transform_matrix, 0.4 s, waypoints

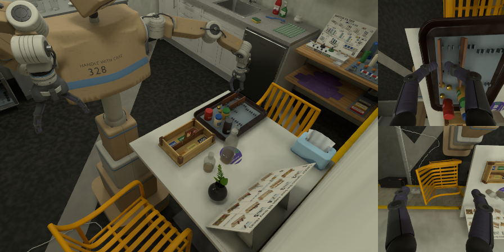R 337 -277 1406, 0 0 -100, 0 100 0, 126, tips 0 -74 146, 0 74 147. L 273 708 1045, 0 0 -100, 100 3 0, 13, tips 0 15 146, 0 -15 147. Base. Camera 976 -337 1947, -50 48 -72, 64 77 6
right matrix: -1.000 0.000 0.004 0.337 0.000 1.000 0.002 -0.277 -0.004 0.002 -1.000 1.406; gripper: 0.126; thumb: 0.000 -0.074 0.146; index: 0.000 0.074 0.147
left matrix: -0.026 1.000 -0.001 0.273 1.000 0.026 0.000 0.708 0.000 -0.001 -1.000 1.045; gripper: 0.013; thumb: 0.000 0.015 0.146; index: 0.000 -0.015 0.147
base: 0.000 0.000 0.000

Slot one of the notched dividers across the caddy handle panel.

right matrix: -1.000 0.000 0.004 0.337 0.000 1.000 0.003 -0.278 -0.004 0.003 -1.000 1.406
left matrix: -0.026 0.999 0.046 0.269 1.000 0.026 0.000 0.703 -0.001 0.046 -0.999 1.011; index: 0.000 -0.015 0.146
